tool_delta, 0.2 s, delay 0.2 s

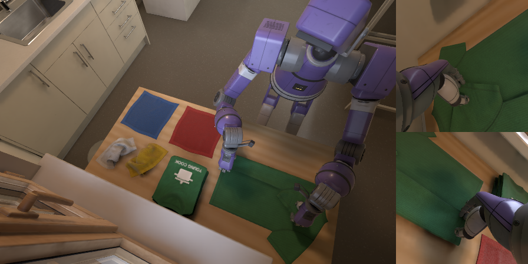R 77 966 303, 12 95 29, -37 32 -87, 32, tips 15 24 124, 21 70 125, 4 70 125, -12 71 121. L 343 965 81, 12 94 32, 34 -34 88, 31, tips 15 -24 125, 21 -70 125, 4 -70 125, -13 -71 122. Base. Camera 1816, -7 90 44, 100 8 0

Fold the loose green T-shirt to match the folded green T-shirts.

R500512496500500500501t500499500i500500500m500500500r500500500 L499484494500500500500t500500500i500500501m500500500r500500500 B500500500
